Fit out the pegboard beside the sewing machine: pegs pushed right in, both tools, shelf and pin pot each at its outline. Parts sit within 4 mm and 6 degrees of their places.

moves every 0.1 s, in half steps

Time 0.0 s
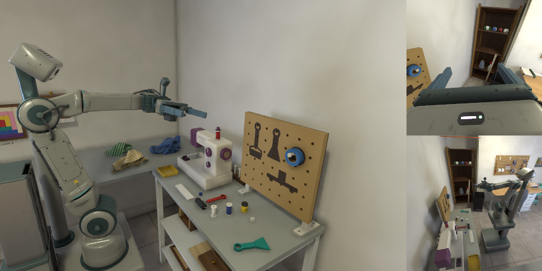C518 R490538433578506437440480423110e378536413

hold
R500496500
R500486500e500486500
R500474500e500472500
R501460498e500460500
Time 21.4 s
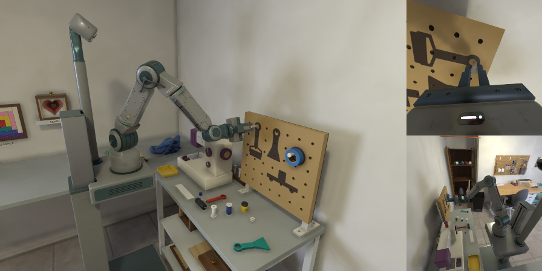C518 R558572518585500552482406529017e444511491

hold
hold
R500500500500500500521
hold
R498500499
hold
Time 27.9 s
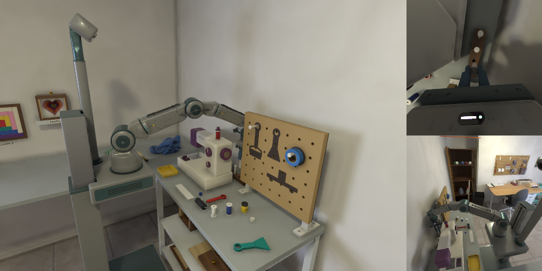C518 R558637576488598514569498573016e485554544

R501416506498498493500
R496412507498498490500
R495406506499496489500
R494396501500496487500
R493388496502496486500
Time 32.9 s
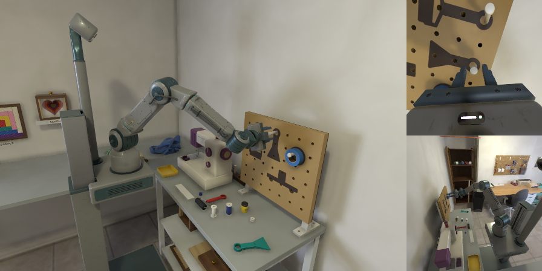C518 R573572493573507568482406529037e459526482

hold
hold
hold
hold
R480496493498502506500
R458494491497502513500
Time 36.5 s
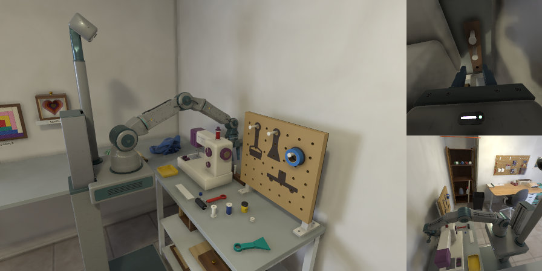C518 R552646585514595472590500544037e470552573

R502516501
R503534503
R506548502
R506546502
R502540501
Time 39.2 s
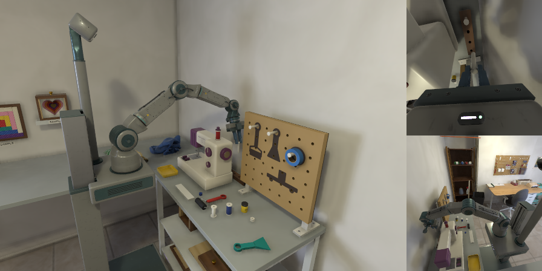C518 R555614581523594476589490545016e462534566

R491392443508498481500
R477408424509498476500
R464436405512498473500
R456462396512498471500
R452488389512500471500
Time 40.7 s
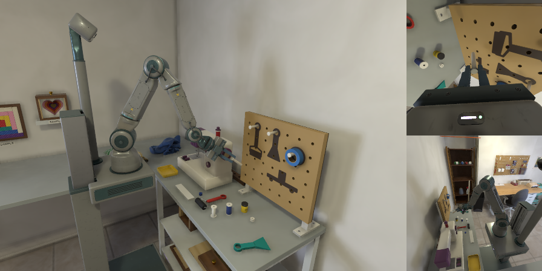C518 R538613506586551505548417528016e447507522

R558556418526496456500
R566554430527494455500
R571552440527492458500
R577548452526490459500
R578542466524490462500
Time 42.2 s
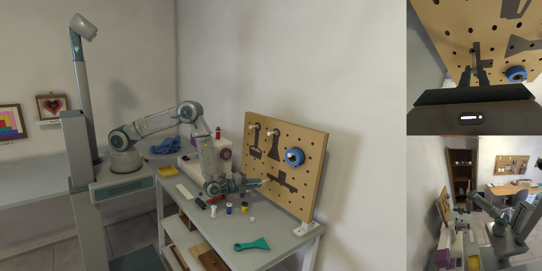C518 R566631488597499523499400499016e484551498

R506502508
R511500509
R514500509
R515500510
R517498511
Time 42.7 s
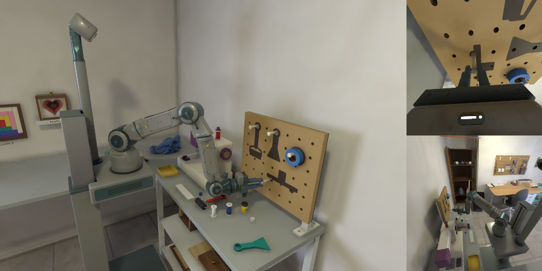C518 R570631490597499523499400499016e485552499

R520500514
R520500514
R518500513
R512500507
hold
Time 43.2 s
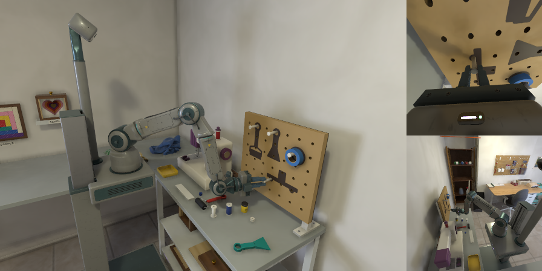C518 R573631492597499523499400499016e485553501

R503500503
hold
R502500501500500500521
hold
R498500499
hold
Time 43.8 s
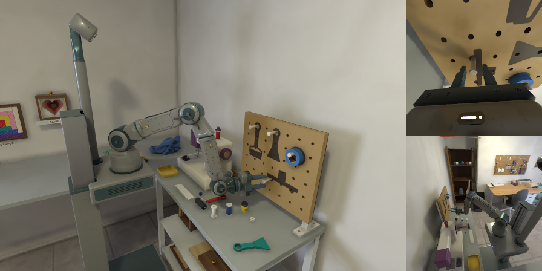C518 R574631492597499523499400499037e485553501

hold
hold
R478496498499500502500
R456488500496502507500
R445468516490504518500
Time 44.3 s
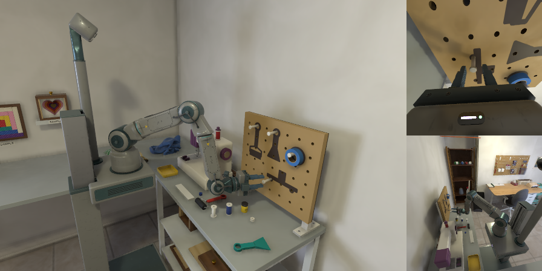C518 R569630492598501522501400500037e484550501

R447450542483504530500
R446438562479504537500e422368578
R444432570477504540500
R440430575475502542500
R436428577474502541500
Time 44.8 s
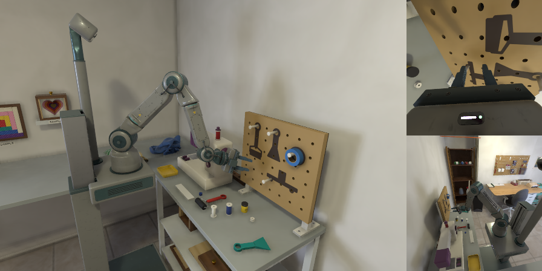C518 R555615507592535516532407517037e463518518

R433432580475500539500
R436436587475498536500
R446442593475496536500
R458446600475496539500
R480456608475496542500
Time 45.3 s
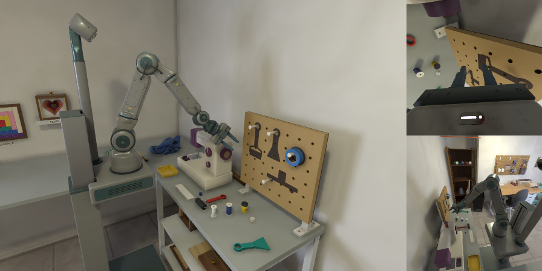C518 R540599530575565505560428536037e432500528

R499466614474496544500
R518480616474496544500
R529492615477496543500
R536508613480498543500
R537522612480498540500e601570563
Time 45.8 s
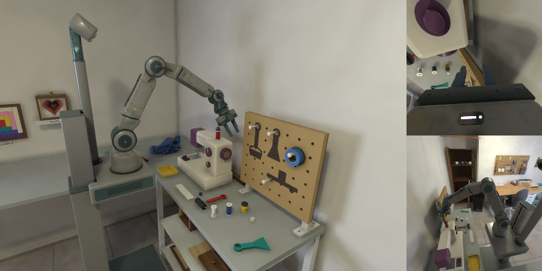C518 R544594556549587493578460549037e442507540

R533540611481498536500
R526556603484500531500
R511576593487502525500
R500590581489502519500
R490596565491500511500
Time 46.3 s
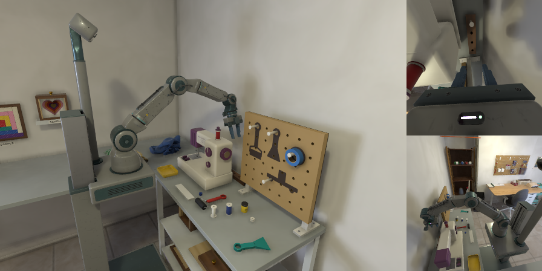C518 R550610585520596478585494552037e464530558

R486598551494500508500
R485592537495500503500
R485588527496502502500
R487582518
R488578514
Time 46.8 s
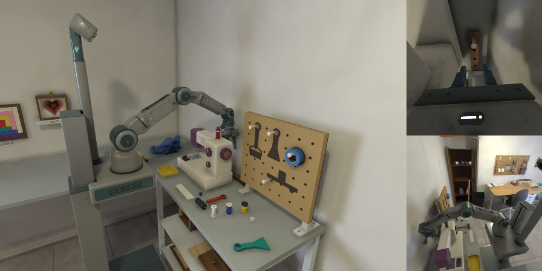C518 R547634595516595474586500552037e468544568

R494566508500500500500
R497554503
R500530500
R500510500500500500500
R500498500
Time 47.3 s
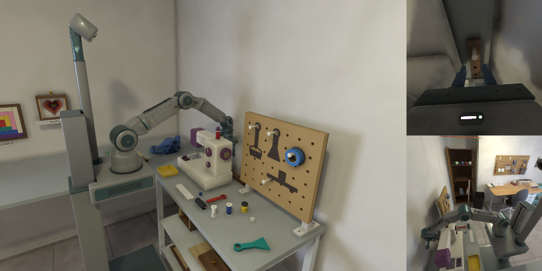C518 R546645596516595473586500551037e470550571

hold
R500504500
R503518500
R506536499
R506548499
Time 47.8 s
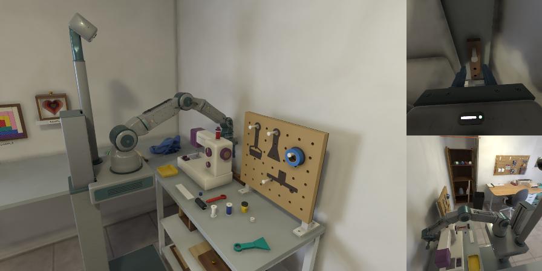C518 R547649596516595474586500552037e471552571

R504548498
R501542498
R500534500
R500520500
R500506500
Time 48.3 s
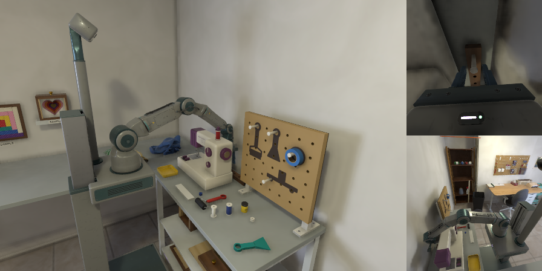C518 R547659596516595473586500552037e473558573

R500500500
R500500500500500500462
hold
hold
hold
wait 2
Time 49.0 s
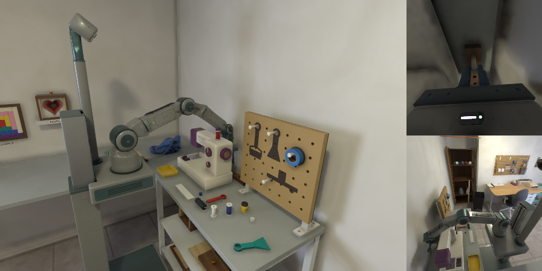C518 R547659596516595473586500552016e473559573

R500474500e501484490
R500448500
R501424498
R503420497
R505418497500500497500
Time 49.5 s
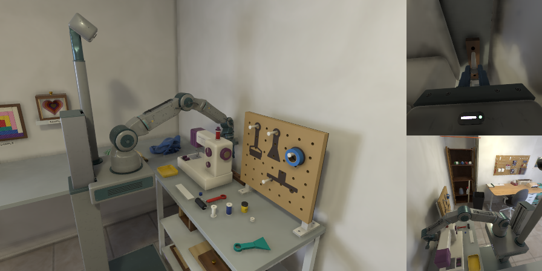C518 R547648596516595474586500552016e471551570

R507418495501502496500
R506416492501502496500
R507412488501500496500
R508404484502500494500
R508394478502502491500
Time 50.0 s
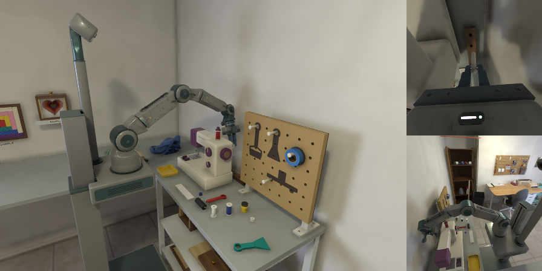C518 R549623593520595475586495551016e466539566

R507386467505502488500
R504384454506502487500
R498390436507502482500
R493402421507502480500e442414436
R484426403508500478500
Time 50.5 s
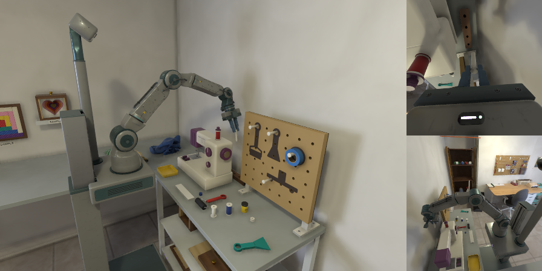C518 R549595580533592479585480549016e454519554

R477450387508500478500
R472476378508500478500
R471492379509500476500
R471508379511500478500
R473518379511500478500
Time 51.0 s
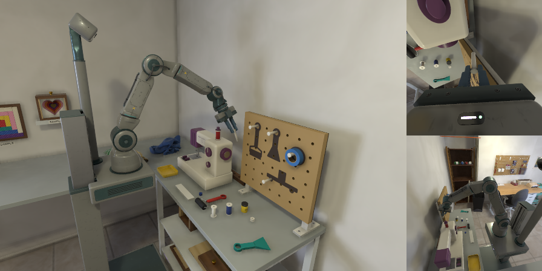C518 R542589549552584487579459547016e435502537

R478528380509500476500
R483534379510500475500
R490540380513500475500
R498542381515500473500
R509546383516500472500
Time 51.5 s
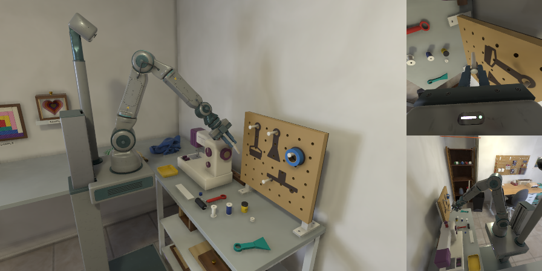C518 R538598518569572495567438541016e430499526

R521548387517500470500e563524459
R534550390518500468500e584538458
R545552397520500467500
R555552397521500465500
R561552402522498464500
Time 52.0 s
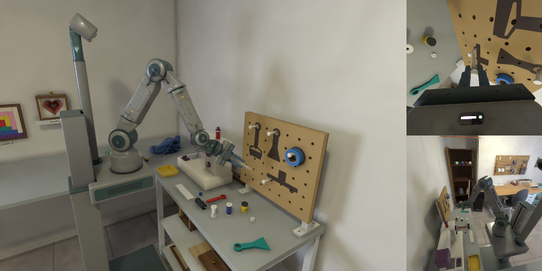C518 R547611490587550505546416530016e452510512

R568552409525496464500
R574552414525496464500
R579552418525494464500e583626410
R582550423525492464500e570636413
R587546437524492465500
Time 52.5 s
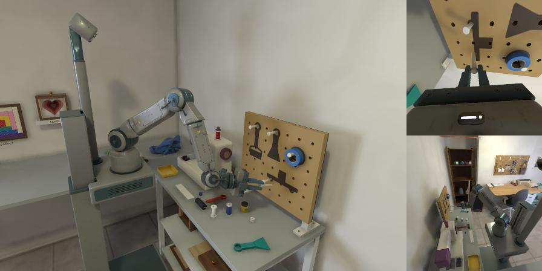C518 R563624469596522516520403513016e474540488

R588538451523492470500
R576524477515494479500
R560512500507498488500
R535500511
hold
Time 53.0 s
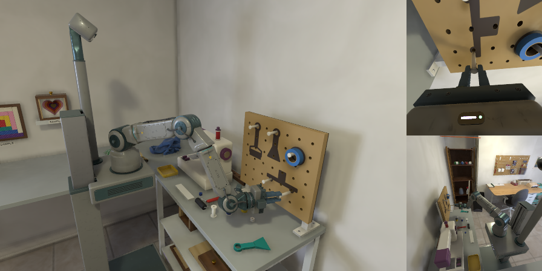C518 R582631461597500523500400500016e481562479

R503496503500500500500
R500498500
hold
R502500504501500498500
R502500507
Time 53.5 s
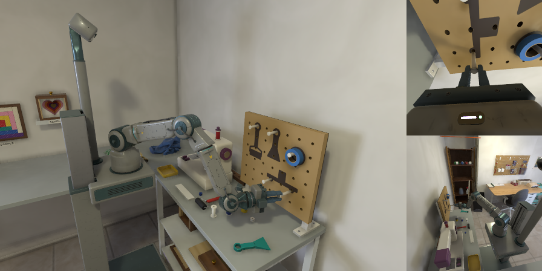C518 R582631462597499523499400500016e481562480

R504500508
R508500506
R512500507
R515500510
R518500513
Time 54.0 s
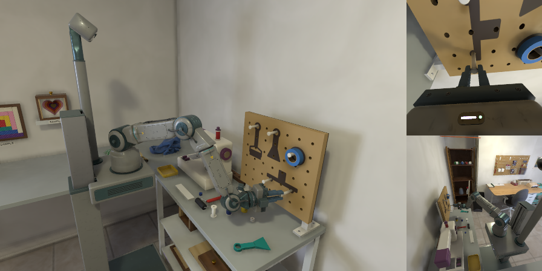C518 R584631463597499523499400499017e482563481

R520500514
R520500514
R518500513
R512500507
hold
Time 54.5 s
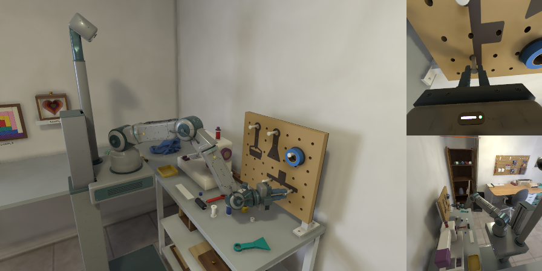C518 R589631466597499522499400499017e483565482

hold
R500500500500500500521
hold
hold
hold
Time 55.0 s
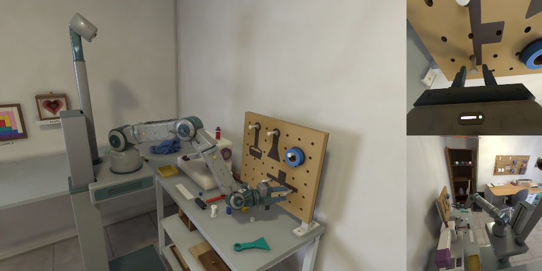C518 R589631466597499523499400499037e483565482

hold
hold
R476502498503502503500
R453506503508506506506
R439514520516514518500
R439522543525520529500e486430533
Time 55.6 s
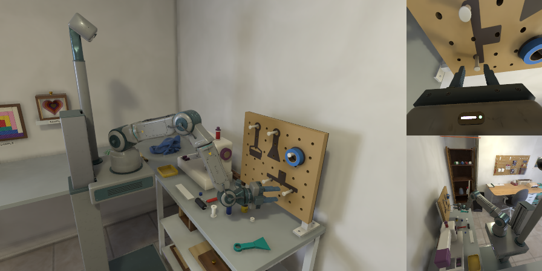C518 R580633469599506516507401491043e481558483

R433528559533524535500e484424541
R428532565536524538500e481428541
R419534566536524541500
R412534568535522542500
R408532567537518544500
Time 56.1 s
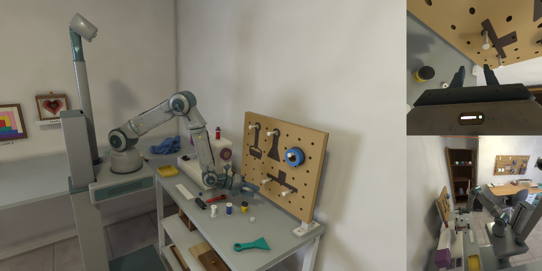C518 R559642485593537503534417457043e476540492

R405530564537518544500
R405530558535518542500
R405530558535518542500
R403528554535516542500e466460503
R401526550537516544500
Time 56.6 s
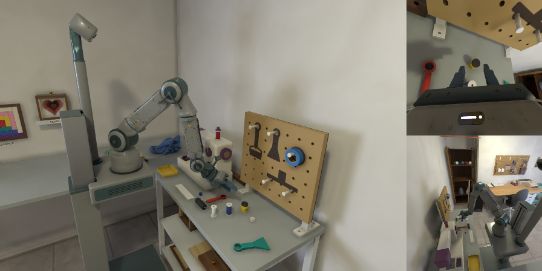C518 R535649501574567506550452428043e467527495

R399524549537514544500
R400524545536512541500
R406524538535510539500e462496430
R415526533532508537500e465514411
R441530527524504525500e480528421
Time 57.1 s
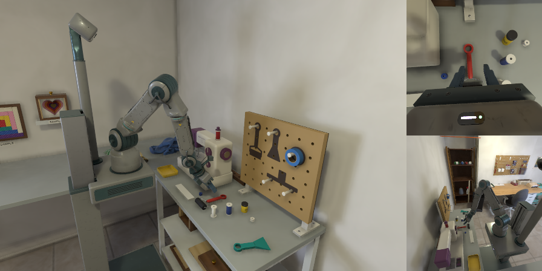C518 R511656511549584523551493414043e458524483

R469532518516502516500
R488524511
hold
hold
hold
hold
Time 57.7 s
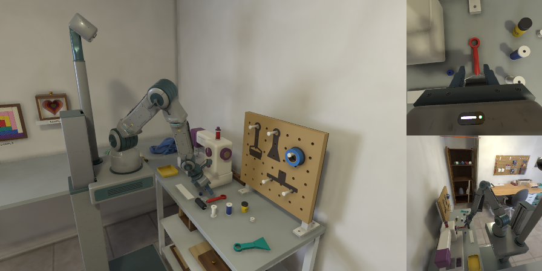C518 R508660513546585527551500414043e458528476

hold
R507520501
R517542501
R522554502
R519554503
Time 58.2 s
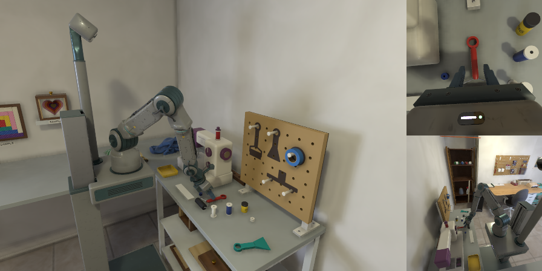C518 R511668513546585527551500414043e463535475

R513546503500500500500
R509538505
R505522504
R502508501
hold
